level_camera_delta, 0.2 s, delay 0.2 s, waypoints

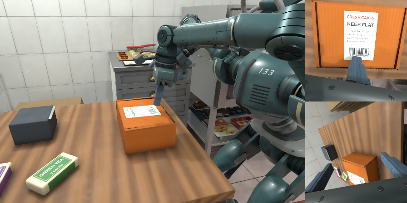R 39 232 788, -68 71 -19, 68 71 19, 110. L 16 268 596, -17 99 -2, -9 0 100, 0. Base. Camera 385, 0 41 91, 100 0 0

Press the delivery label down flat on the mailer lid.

R500500500 L557455437500501500552 B500500500
